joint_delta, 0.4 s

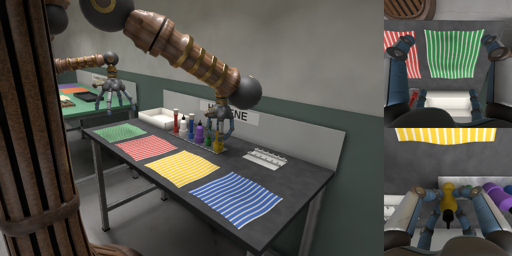R joints 35 60 -90 87 60 -89 8, 703 -122 81, 0 0 -100, 71 70 0, 34, tips 0 -27 178, 27 0 178, -1 27 178, -26 0 178. L joints 101 63 -103 132 61 -99 -13, 420 451 169, 0 0 -100, -71 71 0, 195, tips 0 110 179, 110 0 179, 0 -110 179, -110 0 179. Torso joints 463. Base. Camera -211 -835 529, 67 67 -33, 71 -70 2

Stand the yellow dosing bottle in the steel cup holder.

R499493496493494508497485t500507497i490499496m500490495r510499496 B500500500
